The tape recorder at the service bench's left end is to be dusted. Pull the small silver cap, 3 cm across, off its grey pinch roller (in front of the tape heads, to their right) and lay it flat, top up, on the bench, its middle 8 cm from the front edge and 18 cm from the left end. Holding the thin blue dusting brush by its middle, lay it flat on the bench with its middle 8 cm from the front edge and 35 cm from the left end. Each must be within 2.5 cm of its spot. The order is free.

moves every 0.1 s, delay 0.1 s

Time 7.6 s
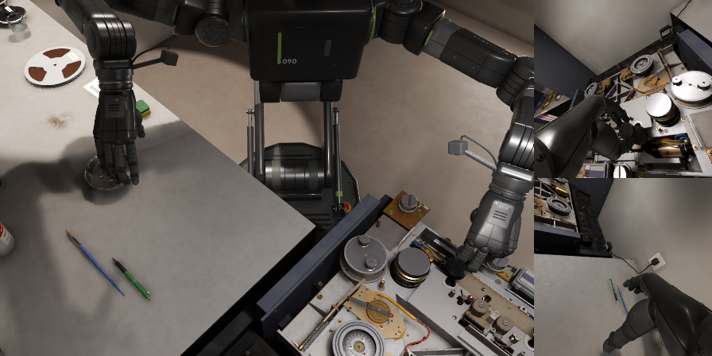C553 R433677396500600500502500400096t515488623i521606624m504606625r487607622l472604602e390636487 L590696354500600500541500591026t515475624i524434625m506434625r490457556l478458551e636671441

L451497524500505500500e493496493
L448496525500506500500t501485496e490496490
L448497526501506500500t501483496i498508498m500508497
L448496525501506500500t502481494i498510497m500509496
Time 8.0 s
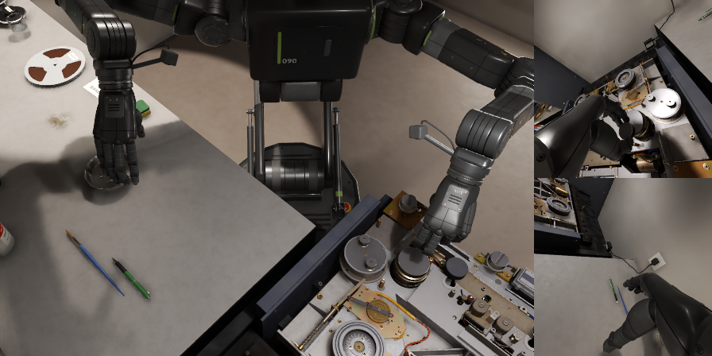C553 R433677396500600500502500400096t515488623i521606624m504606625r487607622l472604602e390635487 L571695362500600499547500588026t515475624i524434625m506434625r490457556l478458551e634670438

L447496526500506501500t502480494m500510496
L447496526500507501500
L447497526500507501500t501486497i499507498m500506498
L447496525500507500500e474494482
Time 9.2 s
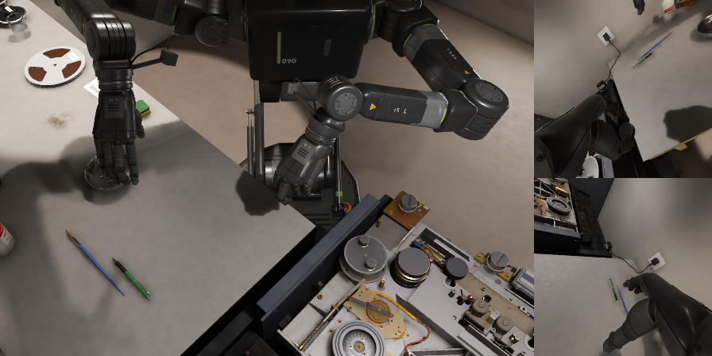C553 R433677396500600500502500400096t515488623i521606624m504606625r487607622l472604602e390635487 L510697390500600500567500574026t515475624i524434625m506434625r490457556l478458551e601669419

L454527523e459510493
L456530522e460512495
L459533520e461516498
L468535516t501483495i499508498m500507498e469519500
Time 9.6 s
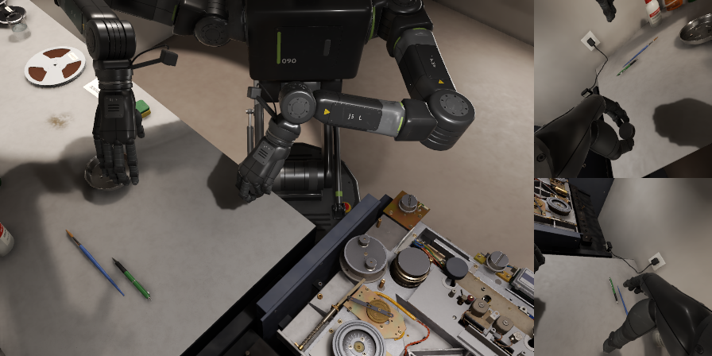C553 R433677396500600500502500400096t515488623i521606624m504606625r487607622l472604602e391635487 L489709399501600500569499572026t515475624i524434625m506434625r490457556l478458551e585673416

L476535513t501481494m500508497
L487531508t501479494i498510498m500509497
L494523504t500486496i498507498m500507498
L499512501
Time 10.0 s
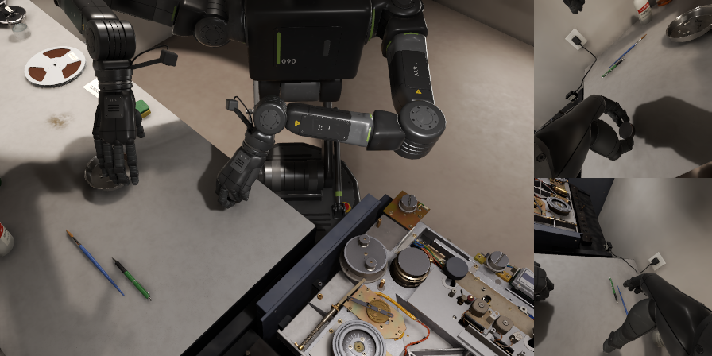C553 R433677396500600500502500400096t515488623i521606624m504606625r487607622l472604602e391635487 L478723404501600500569499572025t515474624i524434625m507434625r490457556l478458551e575681416

hold
L501499501i499507498
hold
hold
L501499501
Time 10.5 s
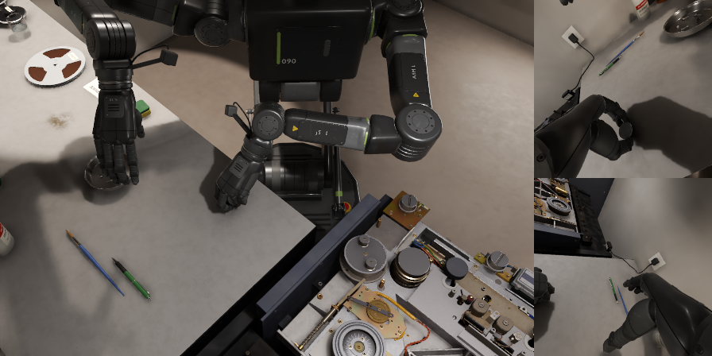C553 R433677396500600500502500400096t515488623i521606624m504606625r487607622l472604602e391635487 L478727404500600500569500572026t515474624i524434625m507434626r490457556l478458551e574683416

hold
L502499501
hold
hold
Lt502486496
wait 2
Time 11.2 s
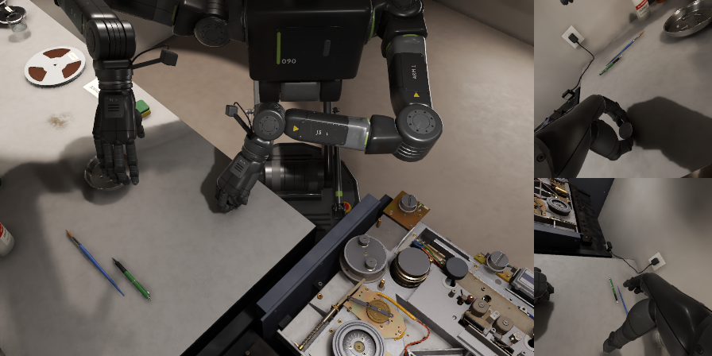C553 R433677396500600500502500400096t515488623i521606624m504606625r487607622l472604602e391635487 L478727404500600500569500572026t515474624i524434625m507434626r490457556l478458551e575683416

L501500501
L501502501
L501504501
L501505500
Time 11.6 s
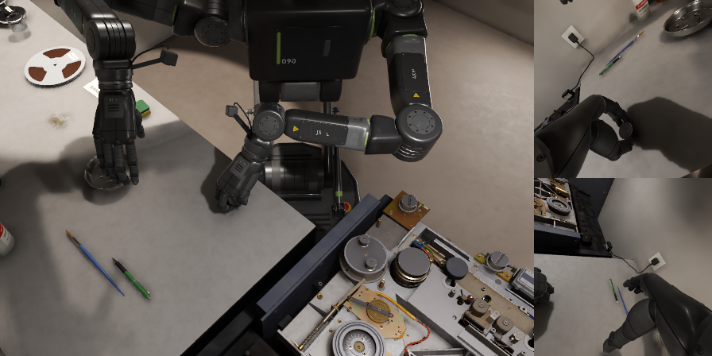C553 R433677396500600500502500400096t515488623i521606624m504606625r487607622l472604602e391635487 L478727405500600500569500572026t515474624i524434625m507434626r490457556l478458551e575683416

L501505501
L501505501
L501498501t502482495i499508498m499507497
hold
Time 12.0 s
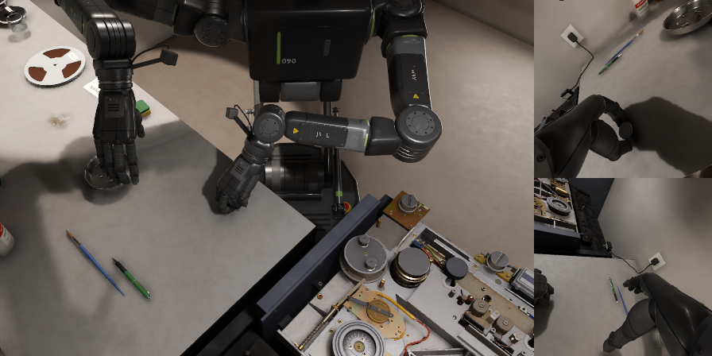C553 R433677396500600500502500400096t515488623i521606624m504606625r487607622l472604602e391635487 L478729404500600500569500572026t515475624i523434625m507434625r490457556l478458551e575684417

hold
hold
hold
hold
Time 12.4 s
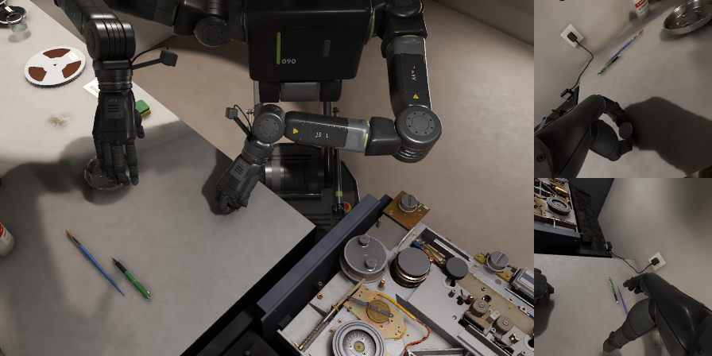C553 R433677396500600500502500400096t515488623i521606624m504606625r487607622l472604602e391635487 L478729404500600500569500572025t516474624i524434625m506434625r490457556l478458551e575684417

Lt500490498i499505499m500504499
Lt500499500i500501500m500501500
Lt500501500i500499500m500499500
L501499501t500501500i500498500m500498500
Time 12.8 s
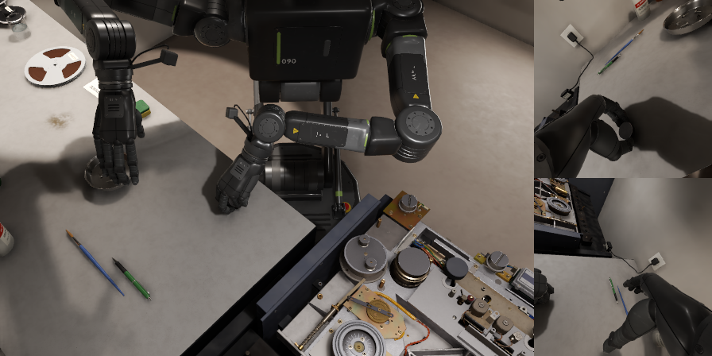C553 R433677396500600500502500400096t515488623i521606624m504606625r487607622l472604602e391635487 L478729404500600500569500572027t515476624i524433626m506434625r490457556l478458551e575684417

Lt500501500i500498500m500498500
Lt500502500i500498500m500498500
hold
Lt500501500i500497500m500497500r500501502l500501501
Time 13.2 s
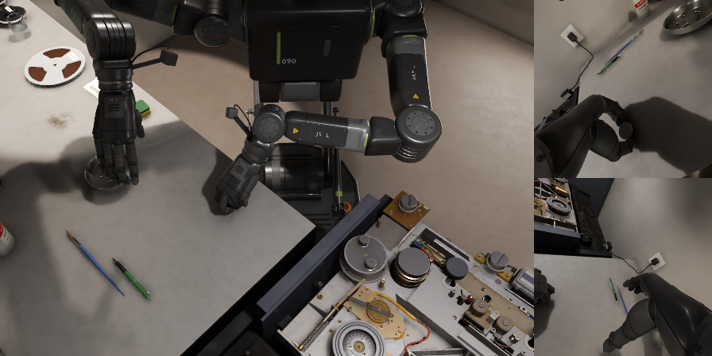C553 R433677396500600500502500400096t515488623i521606624m504606625r487607622l472604602e391635487 L478729404500600500569500572032t515478624i524431625m506431625r490457556l478458551e575684417

Lr500504504l501503503
Lr500501505l501502505
L501495501t500504501i500495500m500495500r500501503
L501487501r500499504l500500502
L502475500t500504500i500496500m501496500r500500503l500500502
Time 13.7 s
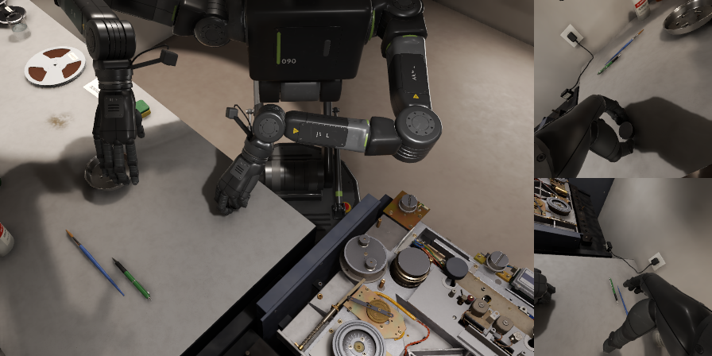C553 R433677396500600500502500400096t515488623i521606624m504606625r487607622l472604602e391635487 L478728404500600500569500572037t515479624i524427626m506428625r490459561l479461555e575684417

L504465500t500506500i500495500m501494500r500499503
L508458498r500500502l500500502
L514455497m500497500r500500502e509474497
L517457496l500500502e513474498
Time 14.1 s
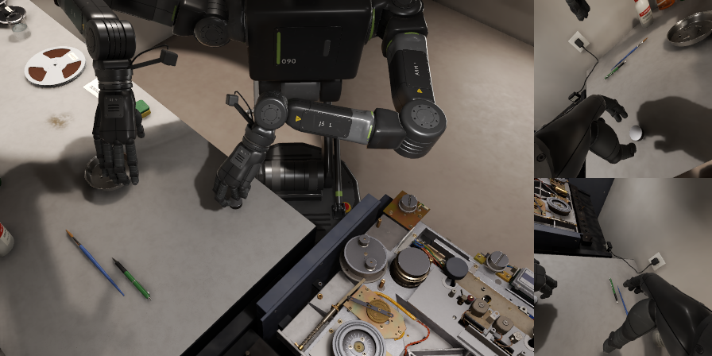C553 R433677396500600500502500400096t515488623i521606624m504606625r487607622l472604602e391635487 L479716404500600500569500572050t515486625i524421626m507420626r490459564l478461557e575678416

L518463496r500501501
L514474496r500501501l501500501
L508486499
hold
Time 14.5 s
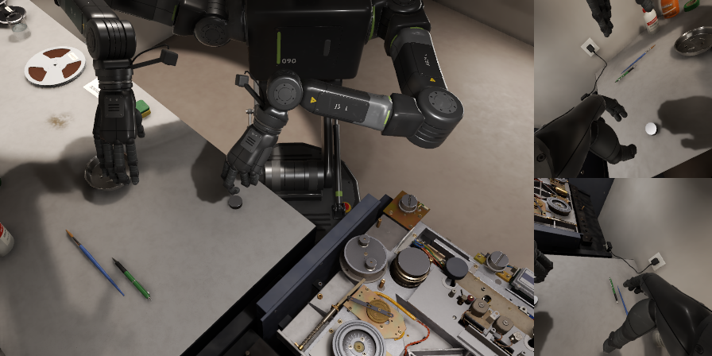C553 R433677396500600500502500400096t515488623i521606624m504606625r487607622l472604602e391635487 L485702402500600500569500572052t515487625i524420626m507420626r490459566l478461559e581670415

L501499501
hold
hold
R501494502 L501495501
R501488502e501488503 L501489502499500500500e497500503
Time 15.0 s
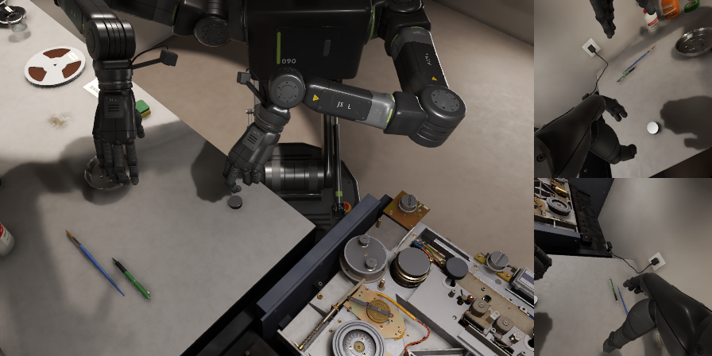C553 R433677396500600500502500400096t515488623i521606624m504606625r487607622l472604602e391635487 L486701402500600500569500572052t515487625i524420626m507420626r490460566l479461559e581669415

R501480502499500500500e502477505 L501481502e495497507
R501474503e503468505 L501475502e495491510
R501471503e504465505 L501471502e496485510
R501469501e505465503 L501469501e495482509
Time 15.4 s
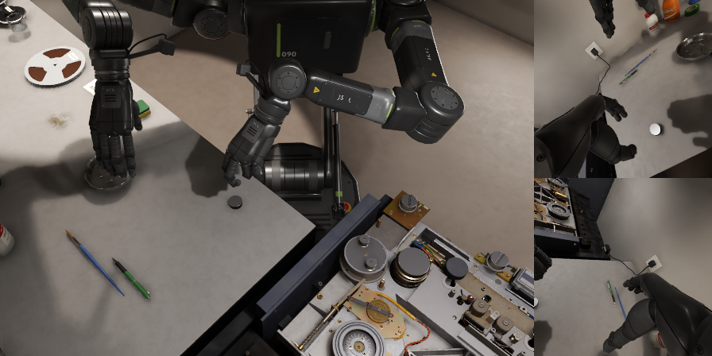C553 R433670397500600500502500400096t515488623i521606624m504606625r487607622l472604602e391627489 L486695402500600499569500572052t515487625i524420626m507420626r490460566l479461559e580667417

R501472500e505467503 L501472500e496482508
R501476500e503471502 L501476500e497483508
R501478500e502473502 L501478501e497483508
R501476501e502472502 L500477501e497482507
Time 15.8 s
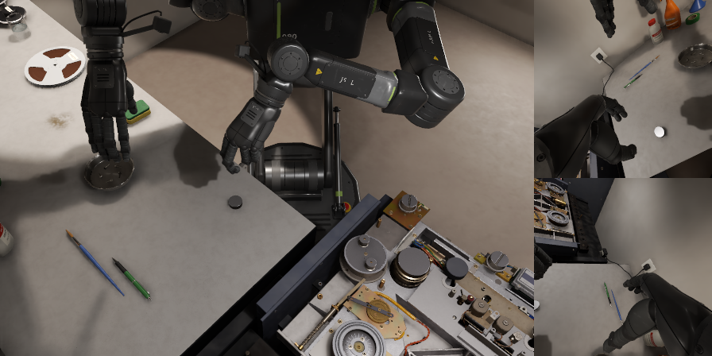C553 R433659397500600500502500400096t515488623i521606624m504606625r487607622l472604602e393614490 L486684402500600500569500572052t515487625i524420626m507420626r490460566l479461559e579660421

R501476501e502473502 L501477501e498482507
R501477501e502473501 L501477501e498482506
R501476500e502473501 L501476501e497482506
R501477500e502474501 L501477500e497483506
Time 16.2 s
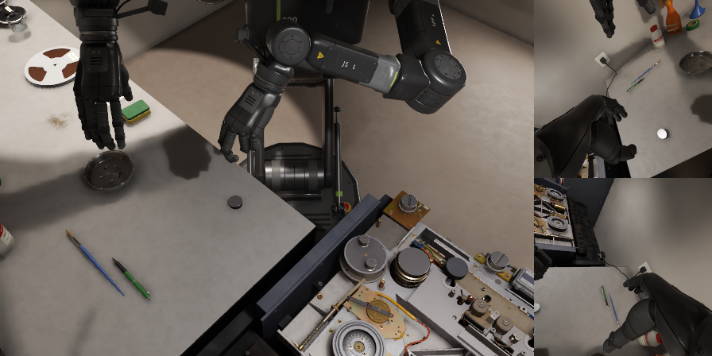C553 R433650397500600500502500400096t515488623i521606624m504606625r487607622l472604602e395602491 L486675402500600499569500572052t515487625i524420626m507420626r490460566l479461559e578653424

R501477500e501475500 L501478500e497484506
R502477500e501475500 L501477500e496484506
R501478500500500500500e501475500 L501478501e496485506
R501482501e500477499 L501482501e496488506
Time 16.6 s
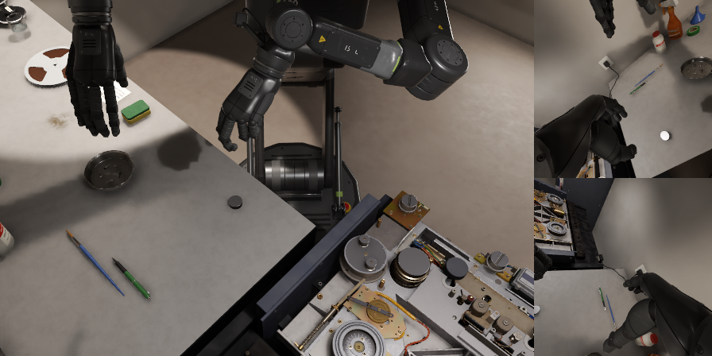C553 R433642396500600500502500400096t515488623i521606624m504606625r487607622l472604602e395592491 L486666402500600499569500572052t515487625i524420626m507420626r490460566l479461559e577646426

R501489501e500484499 L501489501e496495505
Re500493499 Le496501503
hold
L501498500
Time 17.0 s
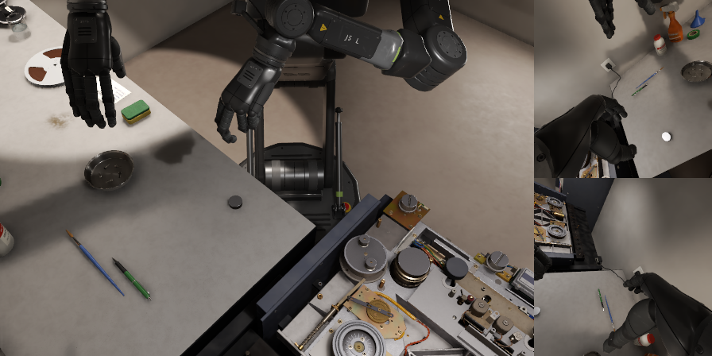C553 R433637396500600500502500400096t515488623i521606624m504606625r487607622l472604602e396585490 L486661402500600499569500572052t515487625i524420626m507420626r490460566l479461559e576644428

hold
hold
hold
Rm500497500
Ri498500500m500480498r500487501l500497502
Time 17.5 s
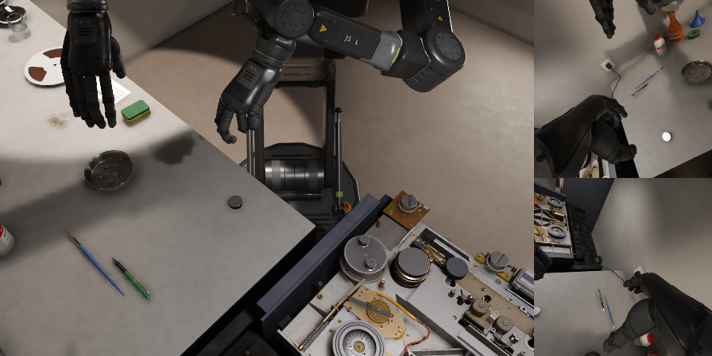C553 R433637396501600500502500400096t515488623i521606624m504606625r487607622l472604602e396585491 L486661402500600499569500572052t515487625i524420626m507420626r490460566l479461559e575644428

Ri496500500m501453483r500460494l502476507
Ri495500500m502445459r502439468l506444494
Rm502462454r503450451l507440465
Ri498500500m501485468r502477453l504463454
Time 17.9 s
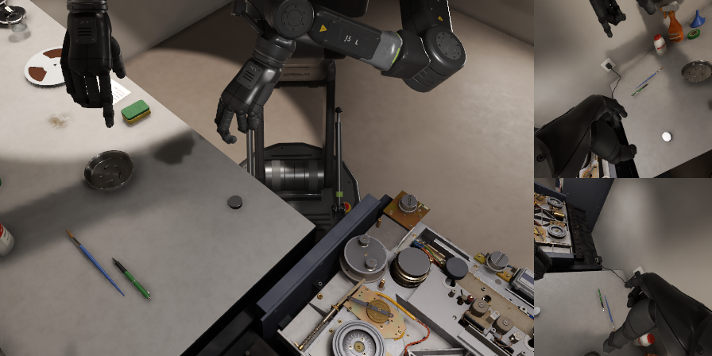C553 R433637396501600500502500400075t515488623i517605624m505550596r488551603l476560605e396585491 L486661402500600499569500572052t515487625i524420626m507420626r490460566l479461559e575644428

Rr501496475l501492467
Rm500499496l500501486
Rr500500498
R499498501
